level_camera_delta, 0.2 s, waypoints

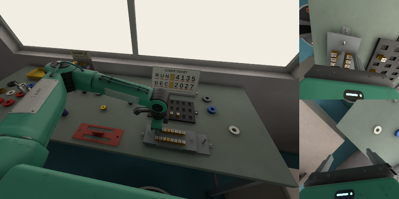R 601 335 197, 0 100 -1, -70 1 71, 110. L 37 526 307, 0 100 1, 17 -1 98, 30. Base. Camera 566, 0 72 70, 100 0 0

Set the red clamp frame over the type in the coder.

R500500500 L500497500500500500500 B500500500
